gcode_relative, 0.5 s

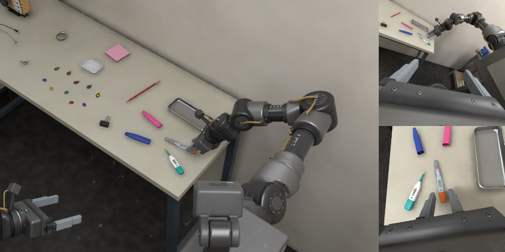R 446 -524 838, 55 8 -83, 15 -99 0, 32. L 487 19 1093, -31 -86 -41, -92 17 35, 110. Camera -122 399 2280, 34 -53 -78, -81 -59 5

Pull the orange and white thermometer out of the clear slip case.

T1 G91 G1 X-0.8 Y0.1 Z-17.7
T2 G91 G1 X0.0 Y-0.1 Z0.0
